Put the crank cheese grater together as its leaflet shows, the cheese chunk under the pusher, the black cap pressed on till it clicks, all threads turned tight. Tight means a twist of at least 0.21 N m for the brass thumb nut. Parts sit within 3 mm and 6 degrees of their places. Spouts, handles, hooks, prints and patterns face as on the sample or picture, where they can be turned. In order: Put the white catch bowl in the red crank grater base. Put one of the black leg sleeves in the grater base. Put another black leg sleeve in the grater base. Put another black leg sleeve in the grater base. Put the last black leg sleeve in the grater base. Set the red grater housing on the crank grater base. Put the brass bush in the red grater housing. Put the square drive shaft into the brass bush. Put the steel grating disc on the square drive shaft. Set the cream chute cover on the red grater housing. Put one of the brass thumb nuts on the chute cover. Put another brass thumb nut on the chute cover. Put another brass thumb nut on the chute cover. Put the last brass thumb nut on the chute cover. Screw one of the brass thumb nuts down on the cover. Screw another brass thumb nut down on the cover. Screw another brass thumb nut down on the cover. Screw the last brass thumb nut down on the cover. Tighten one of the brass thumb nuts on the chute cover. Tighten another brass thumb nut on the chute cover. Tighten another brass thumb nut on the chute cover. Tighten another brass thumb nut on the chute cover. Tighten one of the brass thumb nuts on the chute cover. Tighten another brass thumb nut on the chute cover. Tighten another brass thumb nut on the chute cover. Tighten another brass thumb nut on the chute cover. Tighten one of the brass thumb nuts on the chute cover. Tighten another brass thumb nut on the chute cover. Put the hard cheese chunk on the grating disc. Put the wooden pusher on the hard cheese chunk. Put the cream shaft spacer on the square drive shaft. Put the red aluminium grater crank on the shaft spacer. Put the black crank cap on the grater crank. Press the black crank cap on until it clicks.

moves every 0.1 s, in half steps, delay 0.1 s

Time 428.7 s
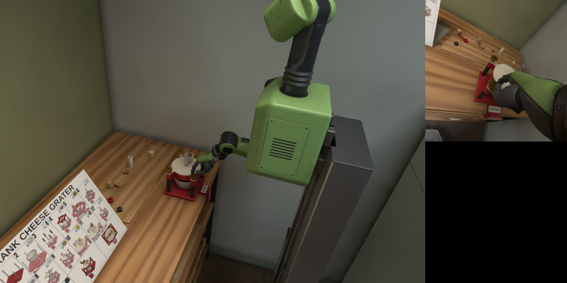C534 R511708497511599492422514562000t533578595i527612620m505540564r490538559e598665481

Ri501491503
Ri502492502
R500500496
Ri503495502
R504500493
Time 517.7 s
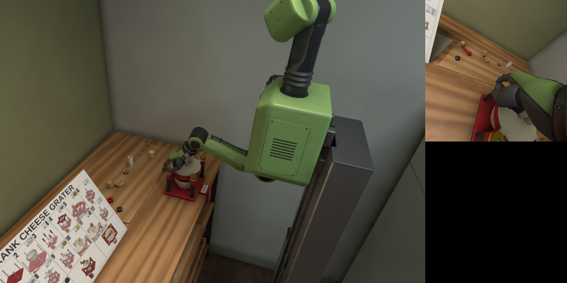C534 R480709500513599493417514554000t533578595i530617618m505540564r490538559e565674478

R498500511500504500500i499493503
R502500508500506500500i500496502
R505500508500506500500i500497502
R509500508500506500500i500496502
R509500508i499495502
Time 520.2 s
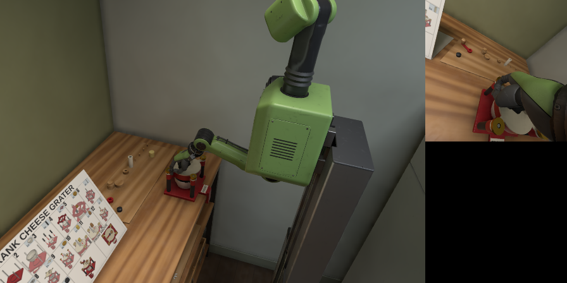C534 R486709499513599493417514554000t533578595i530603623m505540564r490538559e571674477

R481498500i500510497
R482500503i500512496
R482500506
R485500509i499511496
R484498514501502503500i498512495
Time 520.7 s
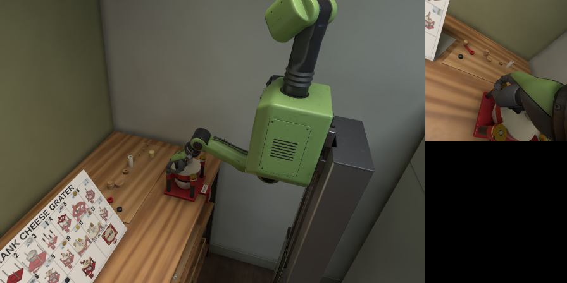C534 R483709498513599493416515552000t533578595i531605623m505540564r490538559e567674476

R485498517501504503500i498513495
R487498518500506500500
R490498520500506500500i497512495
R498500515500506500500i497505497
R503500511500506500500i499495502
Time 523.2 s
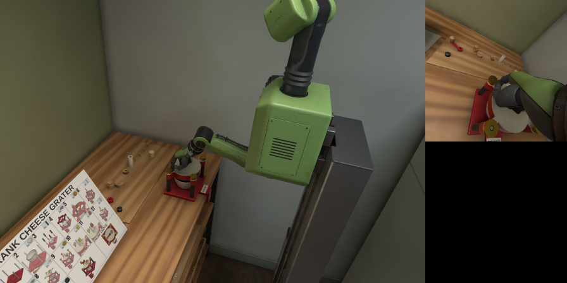C534 R487709503512599492422514561000t533578595i528606623m505540564r490538559e572673480

R499500486500494500500i503498500
R497500486500492500500i504500500
R494500482500492500500i504501499
R491500480500492500500i506502499
R489500479500492500500i507502499
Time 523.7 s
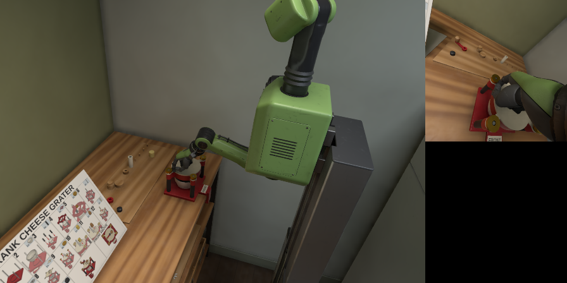C534 R488709501512599493420514558000t533578595i524607622m505540564r490538559e573673479

R485498479499492502500i509500500
R480498479499490502500i511501500
R475498480i513501499
R472500480500490500500i514503498
R470500479i516504498
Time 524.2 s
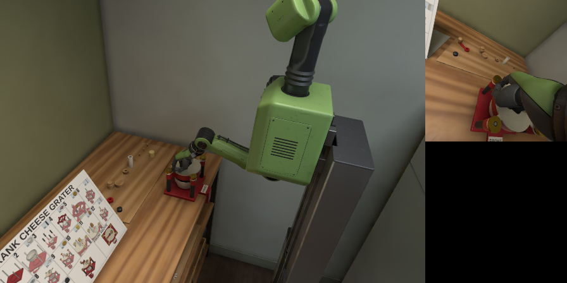C534 R487709501513599493418515556000t533578595i522603623m505540564r490538559e571674477

R470500484i511505498
R473500495i508510496
R481502505i503508497
R490500508i496505499
R494498506501502503500i492502501
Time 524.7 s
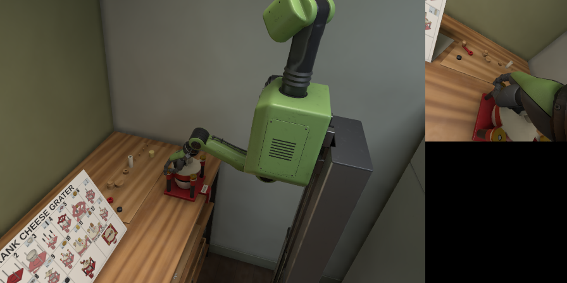C534 R481709499513599493416515553000t533578595i537610620m505540564r490538559e566674477

R494500506500504500500i493499501
R495500509500504500500i495498501
R495500511500504500500
R501500514500506500500i496499500
R505500515500506500500i496499500
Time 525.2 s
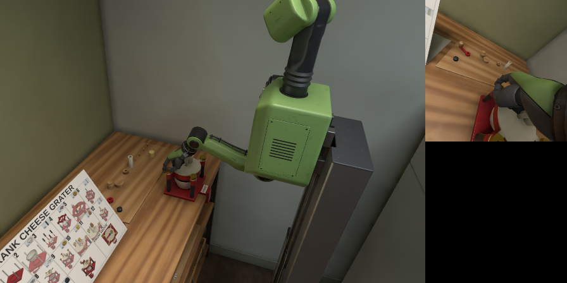C534 R480709501512599493418514555000t533578595i532610621m505540564r490538559e565674478

R508500514500506500500i495498501
R508500510500506500500i496497501
R512500507500506500500
R515500507500506500500i497496502
R516500505500506500500i498496502
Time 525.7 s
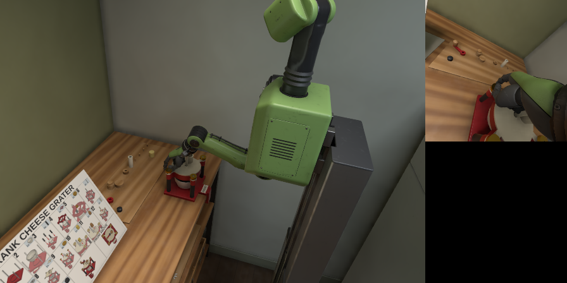C534 R481708503512599493420514559000t533578595i528613620m505540564r490538559e566674480

R515500502i500496502
R514500499i500494502
R514500497501502498500i500493503
R513500494
R512500491500500500500
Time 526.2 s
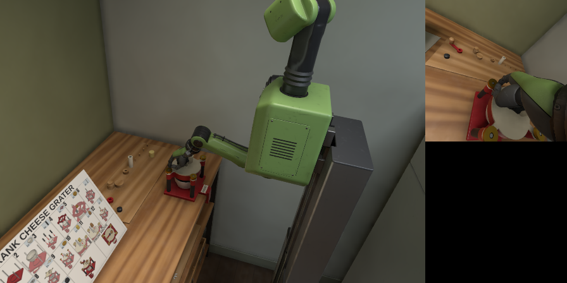C534 R484709504511599492422514561000t533578595i526610621m505540564r490538559e569673481

R511500490500498500500i502497501
R509500489500496500500
R506500487500496500500i503498500
R503500488500494500500i504499500
R501500487500494500500i504500500
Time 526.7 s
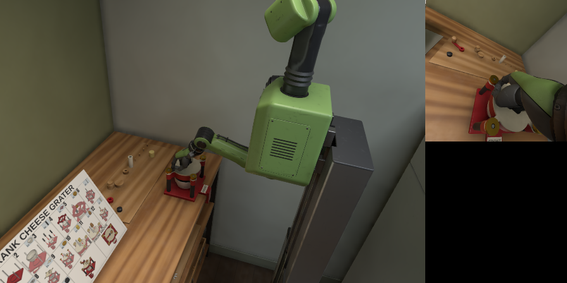C534 R487709502512599492421514560000t533578595i526605623m505540564r490538559e573673480

R498500487500494500500i505502499
R495500485500492500500
R492498483500492500500i506503499
R487498483500492500500
R483498482500492500500i509503499
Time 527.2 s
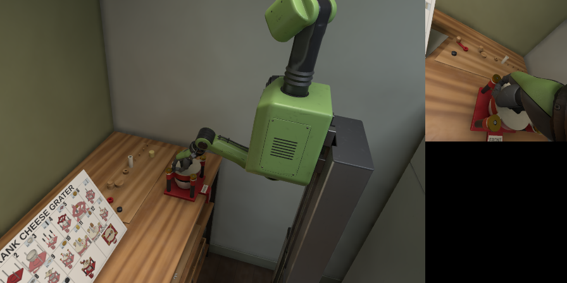C534 R488709501513599493419515557000t533578595i523608622m505540564r490538559e573674478

R479498480499492502500i511503499
R477500481501490503500i513503498
R474500482i515503498
R469500481i517504498
R467500482500492500500i518506497
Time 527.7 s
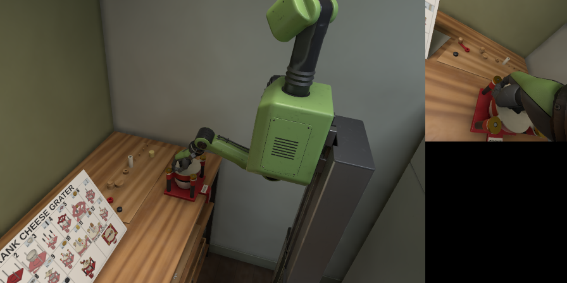C534 R487709501512599493418514556000t533578595i520603623m505540564r490538559e571674478

R465500481i519509496
R462502481i520512495
R461502483i521512496
R461502488499494502500i523516493
R460502489i525521491
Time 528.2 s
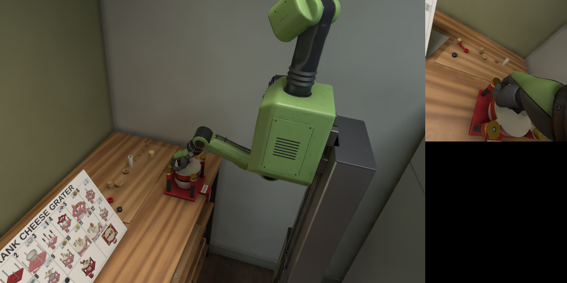C534 R485708502513599493418514556000t533578595i520595625m505540564r490538559e568674478

R461504490500496500500i526523490
R464504494500496500500i527528489
R463504496499498502500i525531487
R463504496499498502500i526532485
R464504497500498500500i526534483
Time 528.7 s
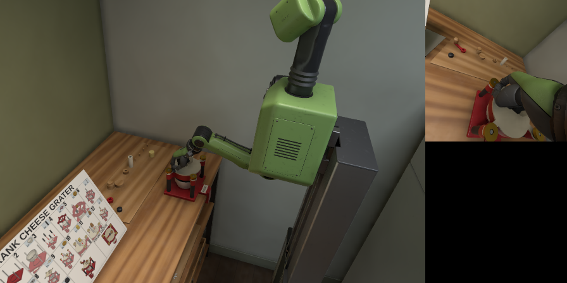C534 R485708504512599493420514559000t533578595i527589627m505540564r490538559e568674480

R469504497500500500500i525536482
R471504498i525539480
R469504497499498502500i525538479
Ri524540478
Ri519540478
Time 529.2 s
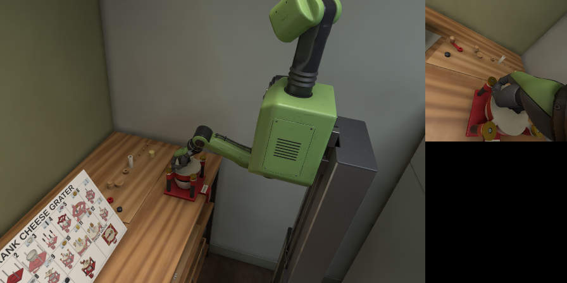C534 R486708504512599493422514561000t533577596i533591627m505540564r490538559e569673481

Ri517540477
Ri515540478
Ri516538480
Ri515537481
Ri515537481
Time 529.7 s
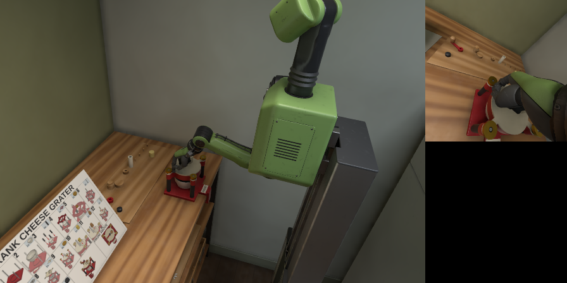C534 R486708504512599493422514561000t533577596i532592627m505540564r490538559e569673481

R466502498i513538481
R471498498500498500500i513538482
R472490499i512538482
R468482499i511536482
R461474502i510535483
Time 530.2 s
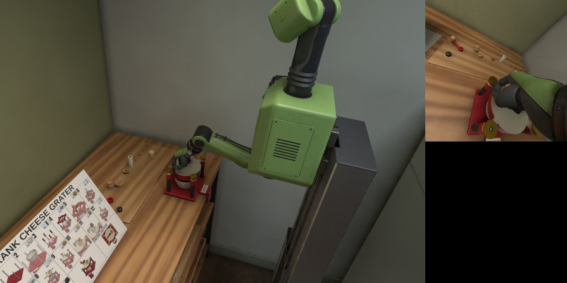C534 R486708504514599492422516561000t533577596i531594627m505540564r490538559e568674481

R455470508500500507500i510535483
R451470514503504511500i509535483
R454474514i509536483
Ri507522486
Ri495496503
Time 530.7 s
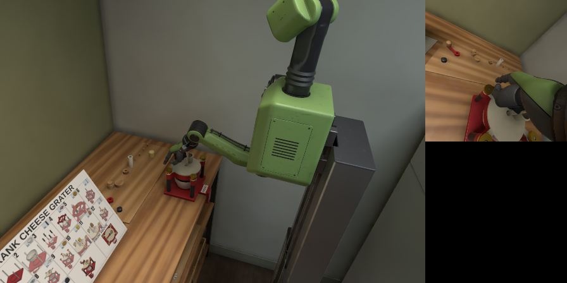C534 R480704506512599492423515562000t533578595i536623615m505540564r490538559e562673483

Ri493490506
Ri495490506
R502500501500500500500
R497506501i499498500
R496514500i499499500
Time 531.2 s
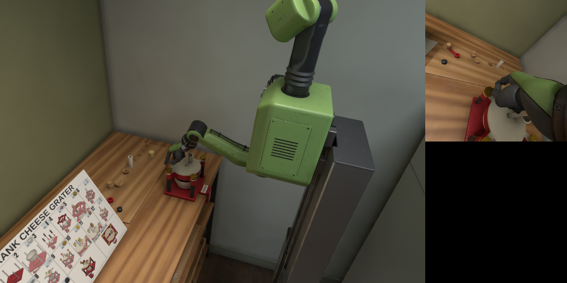C534 R480704506511599492423514562000t533578595i529611622m505540564r490538559e563673482

R500518500i500501499
R503518499
R507514497500500500500i501504498
R509510496
R515506495i500504498
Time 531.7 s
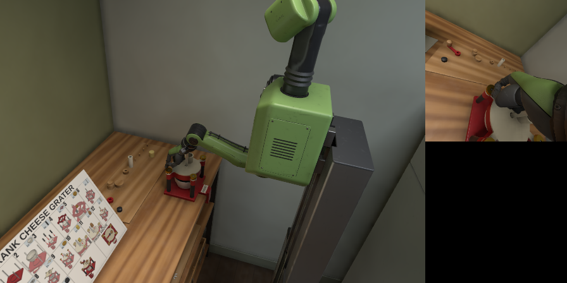C534 R480707506512599492423514562000t533578595i529607624m505540564r490538559e564674482

R521504492500500500500i500503498
R523504489i500502498
R522502490i501501498
R518502490i502500498
R512502488501498498500i503500498
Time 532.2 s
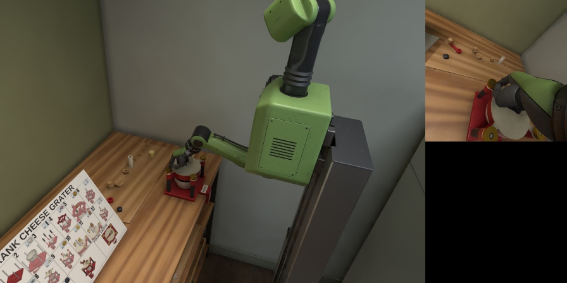C534 R484708504511599492423514562000t533578595i527611622m505540564r490538559e569673481

R507500488500496500500i503499498
R506498487500496500500i503497499
R507498485500494500500i504498499
R504498482500492500500i504496499
R500496481i505495501
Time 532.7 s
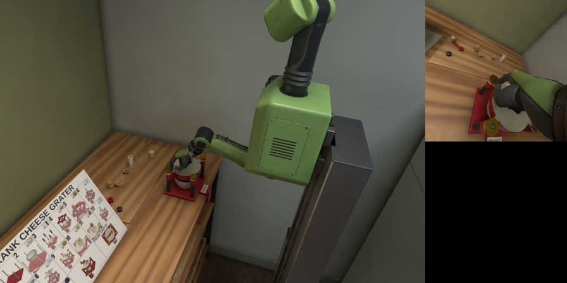C534 R487709503512599492422515561000t533578595i527614618m505540564r490538559e572673480

R495496481501492503500i505494502
R492496479501490503500i505494503
R489496479500490500500i507494503
R486496477500490500500
R484498476501490503500i510493503
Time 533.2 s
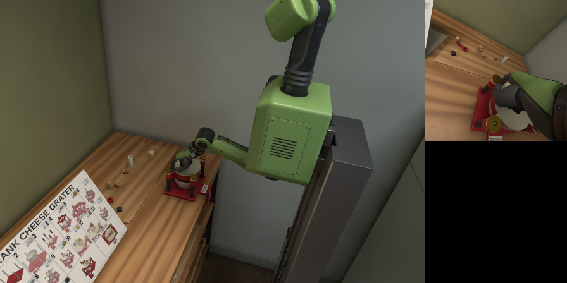C534 R488709501513599492420515558000t533578595i521613618m505540564r490538559e572674478

R480498476501488503500i513494503
R477498476i515493504
R474500477500490500500i517493503
R471500478i518493503
R470502477i520495502
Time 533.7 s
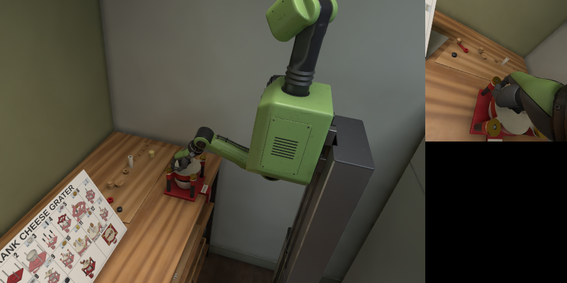C534 R486708501512599493419514556000t533578595i517607621m505540564r490538559e570674478

R469502478i522498501
R469504478i523498500
R468506480498492499500i525503498
R468506483498494499500i526503498
R470504484i527506497
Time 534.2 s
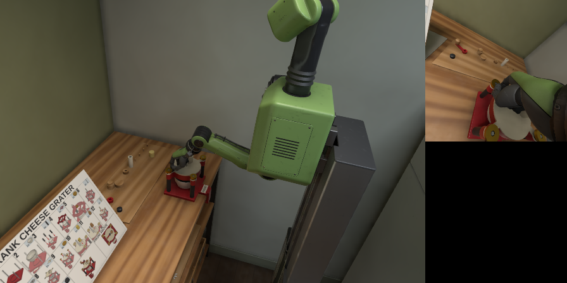C534 R484708503512599493419514557000t533578595i517598625m505540564r490538559e568674479

R472504488500496500500i527509496
R474504489500498500500i527512495
R476504490498498499500i526513495
R477504491498498499500i524513495
R481502488499498502500i523512494
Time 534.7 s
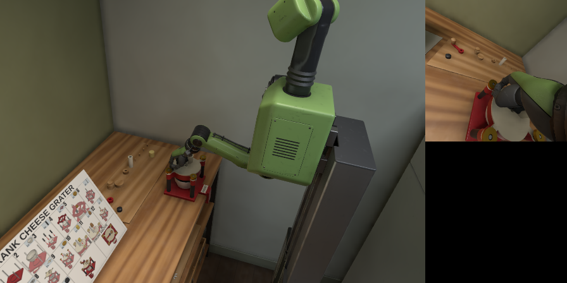C534 R483708505512599492421514560000t533578595i526601624m505540564r490538559e566674481

R489500484500498500500i520508493
R505500489i509506495
R513498498500502500500i490501501
R516500505i483496505
R512502503500502500500i484495505
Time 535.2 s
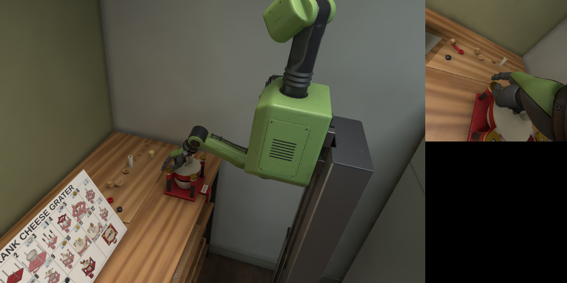C534 R482708504511599492422514561000t533578595i543616617m505540564r490538559e567674481

R512502496i489497503
R514502492i493494503
R517502492i494491503
R515502491500498500500i496490504
R514500490i498491504
